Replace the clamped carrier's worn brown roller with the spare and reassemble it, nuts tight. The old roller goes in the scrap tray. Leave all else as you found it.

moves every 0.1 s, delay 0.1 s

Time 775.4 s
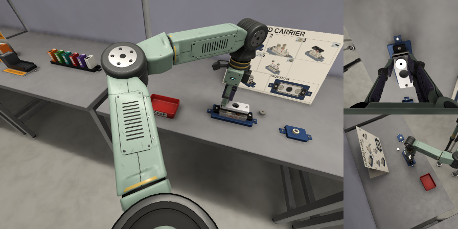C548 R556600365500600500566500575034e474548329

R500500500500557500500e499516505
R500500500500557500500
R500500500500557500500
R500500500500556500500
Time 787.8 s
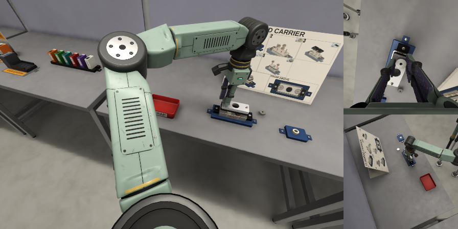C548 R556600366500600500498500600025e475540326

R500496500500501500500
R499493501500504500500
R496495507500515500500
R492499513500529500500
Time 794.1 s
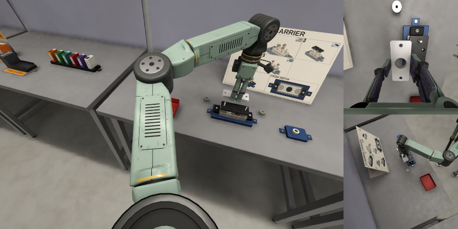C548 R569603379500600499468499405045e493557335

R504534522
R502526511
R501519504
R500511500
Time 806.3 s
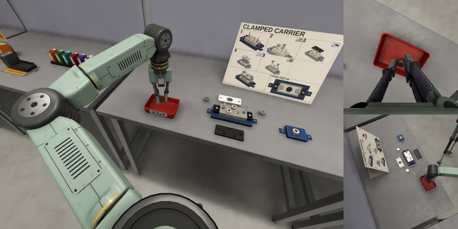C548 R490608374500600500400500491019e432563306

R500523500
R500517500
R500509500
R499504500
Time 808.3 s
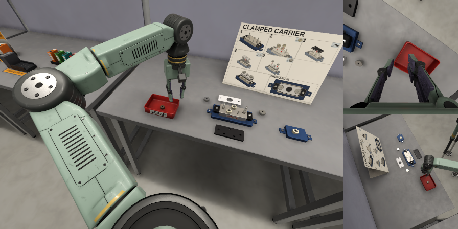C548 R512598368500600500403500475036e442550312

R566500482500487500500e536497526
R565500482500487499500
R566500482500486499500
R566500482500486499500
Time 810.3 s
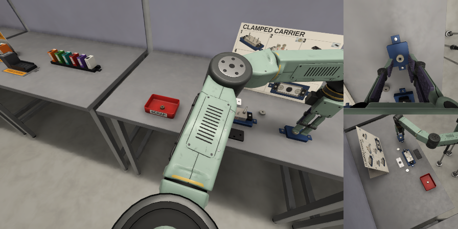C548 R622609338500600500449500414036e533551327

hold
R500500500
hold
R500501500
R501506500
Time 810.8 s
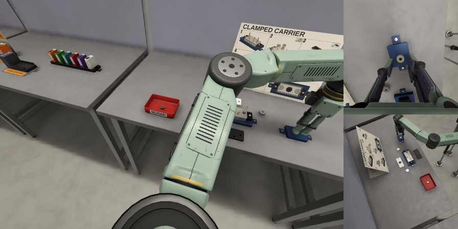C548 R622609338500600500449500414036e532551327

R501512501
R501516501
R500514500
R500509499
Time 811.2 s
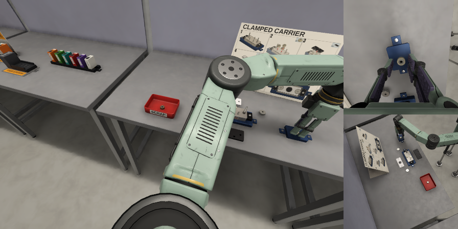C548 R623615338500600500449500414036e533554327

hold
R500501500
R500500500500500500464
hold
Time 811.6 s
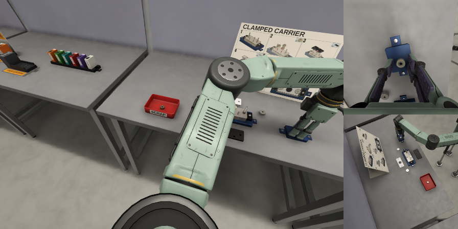C548 R623616338500600500449500414034e533554328

hold
hold
hold
hold
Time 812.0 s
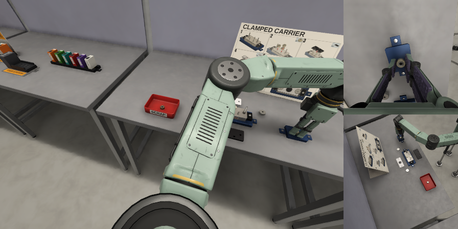C548 R623616338500600500449500414020e533554328

hold
hold
hold
hold
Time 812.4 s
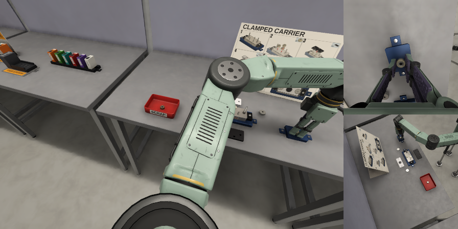C548 R623616338500600500449500414020e533554328

R499496501
R497490501
R489480504
R478472508
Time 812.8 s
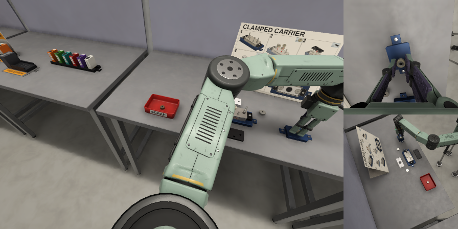C548 R621611339500600500449500414020e531552328

R461467514
R449468518
R440477522
R438489523
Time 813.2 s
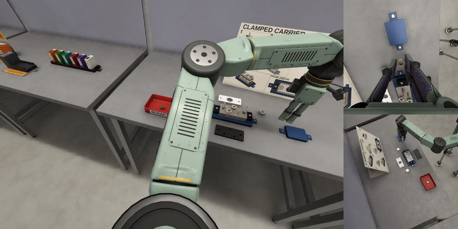C548 R601599346501600500449501414020e512545331

R437496523
R441499521
R452500517
R463501513
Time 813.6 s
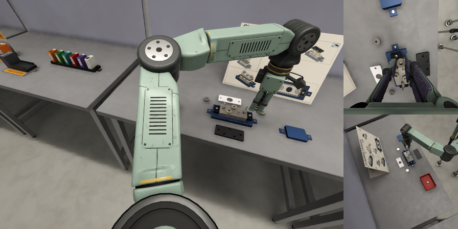C548 R577598354501600500449500414020e489544331

R477502508
R488504505
R496511502
R499516501
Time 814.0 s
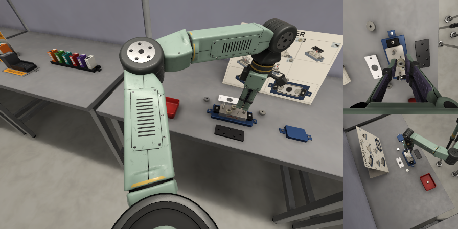C548 R570600357500600500449500414020e484545330

R500514500
R500509500
R500505500
hold
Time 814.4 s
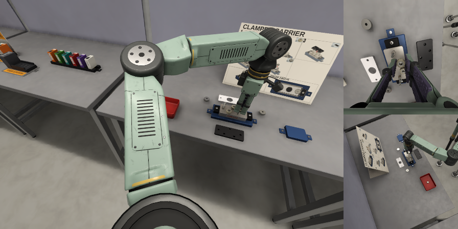C548 R570604357500600500449500414020e484547331

hold
R500500500
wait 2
R500503500
R500505500
R500506500
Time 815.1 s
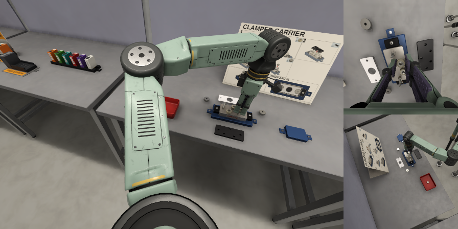C548 R570606357500600500449500414020e483547331

R500505500
R500503500
hold
R500501500
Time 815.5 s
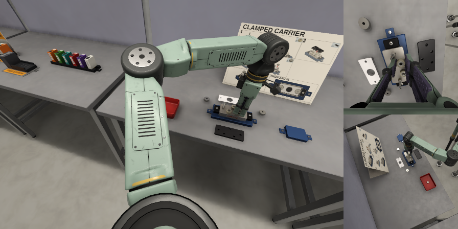C548 R570607357500600500449500414020e483548331

hold
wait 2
R500503500
R500506500
R500506500
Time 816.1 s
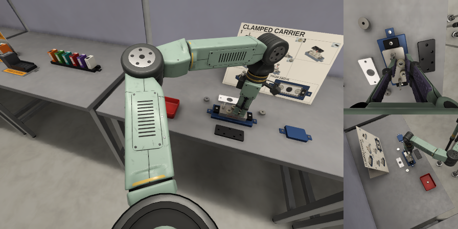C548 R570608357500600500449500414020e483549332

R500504500
R500503500
R500502500500499500510
R500501500500499500509
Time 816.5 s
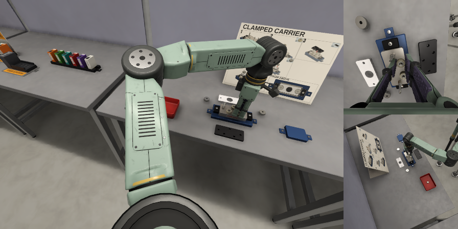C548 R570610357500600500449500414020e483549332

R500500500
hold
hold
hold
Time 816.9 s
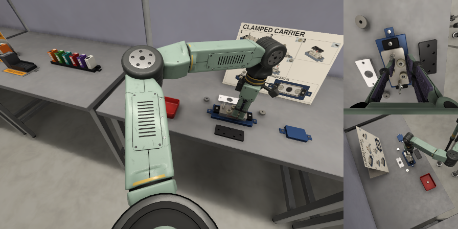C548 R570610357500600500450500413029e483549332

R500493500
R500487500500500500537
R500485499
R498488497
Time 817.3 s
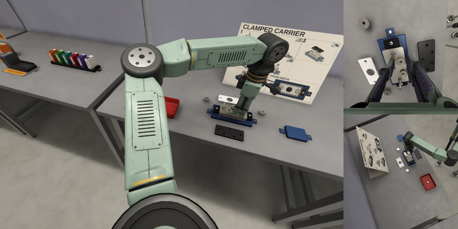C548 R570605357500600500450500413036e483547331

R493494490500497500500
R487499480500493500500e483500496
R480505470500490500500e474507496
R476510465500488500500e471506494
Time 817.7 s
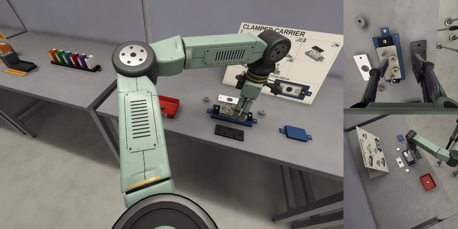C548 R565604349500600500458500409066e476547330

R479516470500490500500e475504494
R485520478499493500500
R493517489499496501500
R497511496
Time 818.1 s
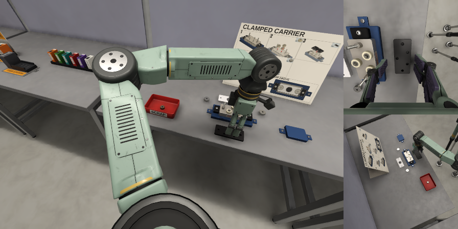C548 R558612339500600500468500405066e468549328

hold
R500502499
R500501500
hold
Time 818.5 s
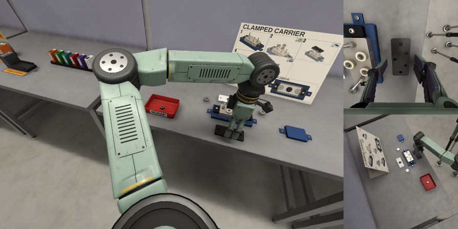C548 R558613339500600500468500405066e469549328

hold
hold
R500504500
R500508500
R500511500
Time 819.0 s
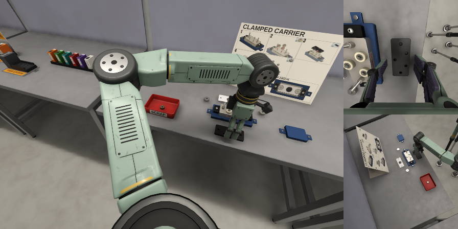C548 R558615339500600500468500405066e469550328

R500511500
R500509500
R500506500
hold
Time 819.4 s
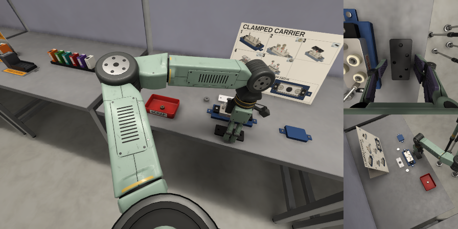C548 R558618339500600500468500405066e469552329

hold
R500500500500500499460
R500500500500500499460
R500500500500500500460
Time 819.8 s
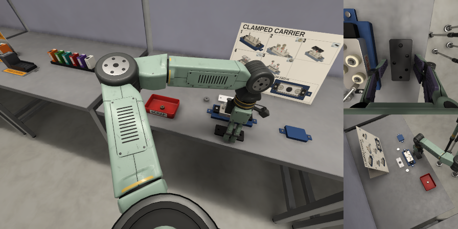C548 R558619339500600500468500405060e468552329

R500500500500500500460
R500500500500500500460
R500500500500500500490
R500500500500500500490
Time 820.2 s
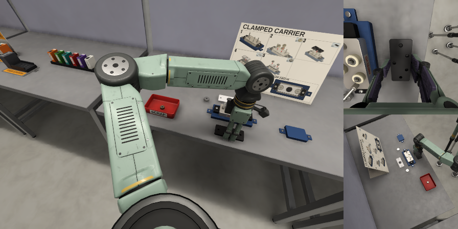C548 R558619339500600500468500405050e468552329

R500500500500500500490
hold
hold
R500496500
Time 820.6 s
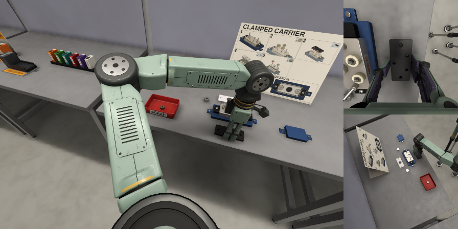C548 R558619339500600500468500405049e468552329

R500490500
R501480502
R502471505
R506463516
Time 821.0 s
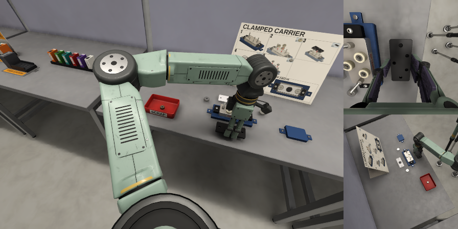C548 R559611340500600500468500405049e469549328

R510461528
R514472539
R516484543
R513495537
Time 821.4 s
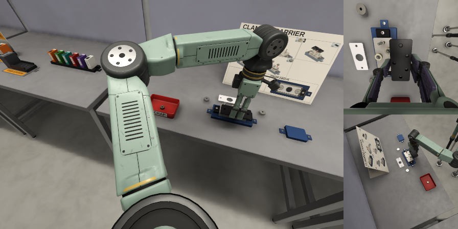C548 R564599355500600499468499405049e478546329

R509500526
R505501514
R502501506
hold
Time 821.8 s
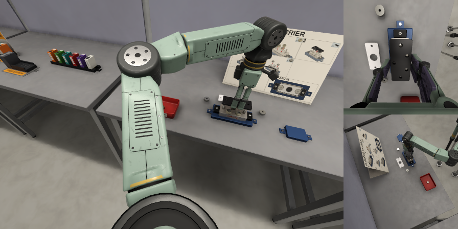C548 R566599362500600500468500405049e482547331

hold
R500500500
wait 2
R500502500
R500505500
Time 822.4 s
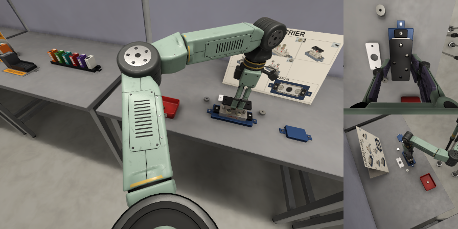C548 R566599362500600500468500405049e482547331

R500506500
R500505500
hold
R500501500
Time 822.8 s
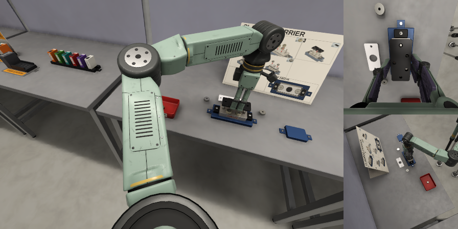C548 R566601362500600500468500405049e482548331

hold
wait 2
R500503500
R500506500
R500510500
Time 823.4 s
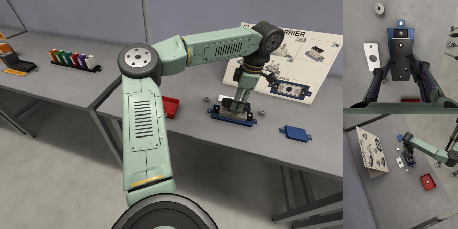C548 R566602362500600500468500405049e482549331

R500511500
R500509500
R500505500
R500502499
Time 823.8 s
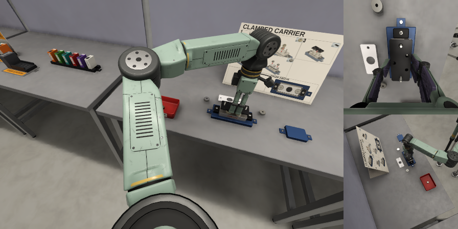C548 R567606362500600500468500405049e481550332

R500501499500500500511
R500501500
hold
hold
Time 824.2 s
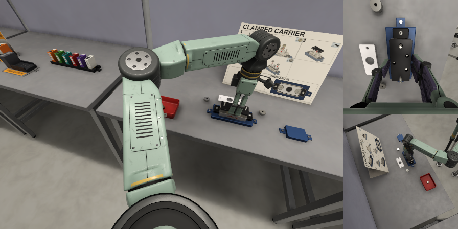C548 R566607362500600500468500405060e481550332

hold
hold
R500494500
R500488500
R500489502
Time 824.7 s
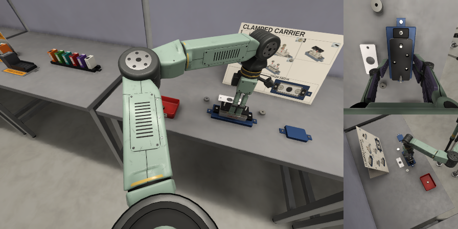C548 R566604362500600500468500405061e481549332

R501494506
R503498519
R506500532
R508504542
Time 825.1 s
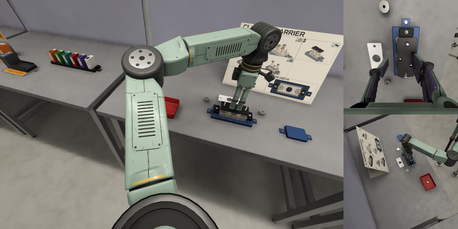C548 R568603370500600500469500405060e486550333

R508506545
R507512538
R505516527
R502516514
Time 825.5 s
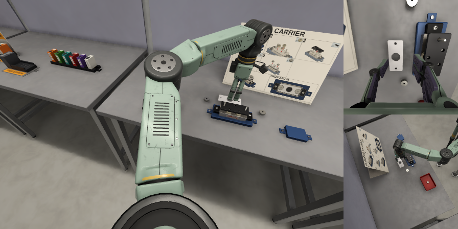C548 R571607385500600499468499405061e497555335

R501513506
R501509501
R500505500
hold
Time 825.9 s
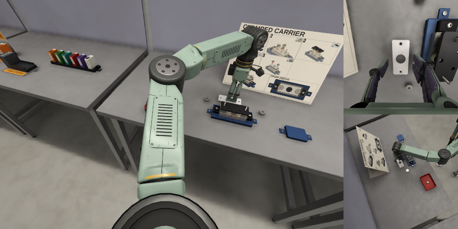C548 R571612387500600500468500405061e497557335

R500501500
hold
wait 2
R500506500
R500512500
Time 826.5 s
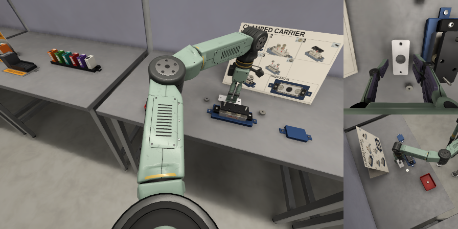C548 R571613387500600500468500405060e497557335

R500516500
R500514500
R500508500
R500503500
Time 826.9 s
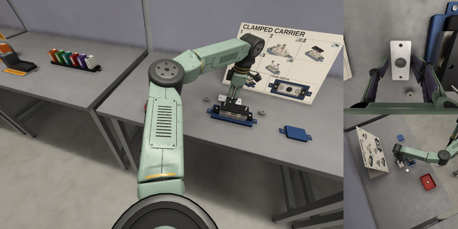C548 R571618387500600500468500405061e496560336

hold
R500501500500500500460
R500500500500500500460
R500500500500500500460
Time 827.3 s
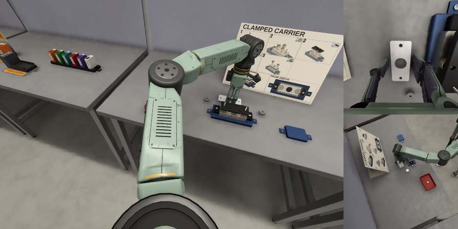C548 R571618387500600500468500405053e496560336

R500500500500500500460
R500500500500500500460
R500500500500500500490
R500500500500500500490
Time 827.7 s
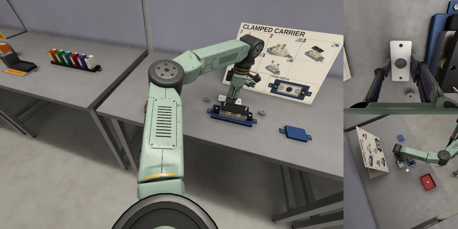C548 R571618387500600500468500405045e496560336

R500500500500500500490
hold
hold
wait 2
R500495500
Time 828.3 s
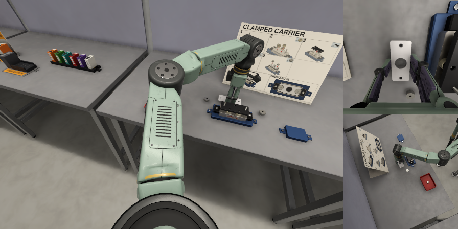C548 R571618387500600500468500405045e496560336

R500489499
R500479495
R498470489
R495463475
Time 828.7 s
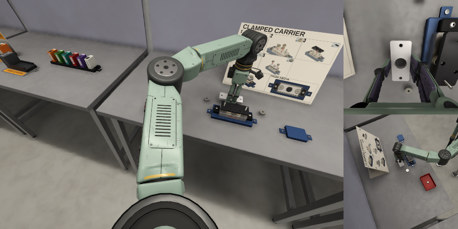C548 R571610384500600500468500405045e495556335

R492462461
R491471454
R492484456
R494495468
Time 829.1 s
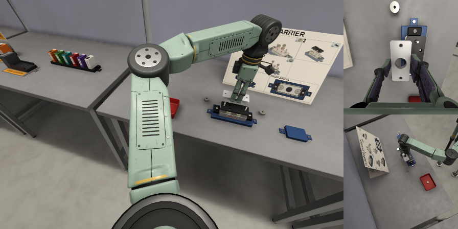C548 R567598367500600501468501405045e485547331

R497501482
R499502491
R500502496
hold
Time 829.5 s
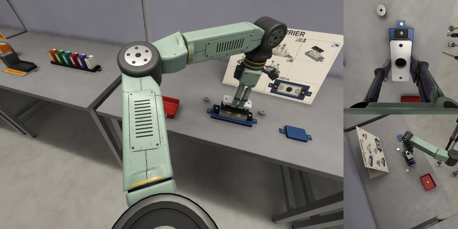C548 R567599362500600500468500405045e482547331

hold
hold
R500502500
R499505500
R499506500
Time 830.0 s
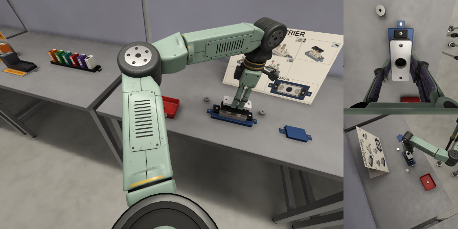C548 R566600362500600500468500405045e482547331

R500505500
R500503500
hold
hold
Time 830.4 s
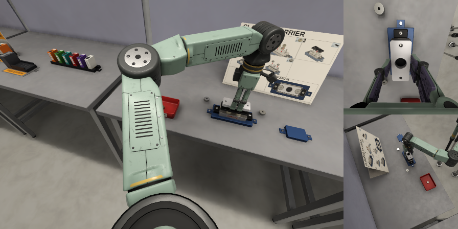C548 R566601362500600500468500405045e482548331

hold
R500504500
R500507500
R500508500
R500506500
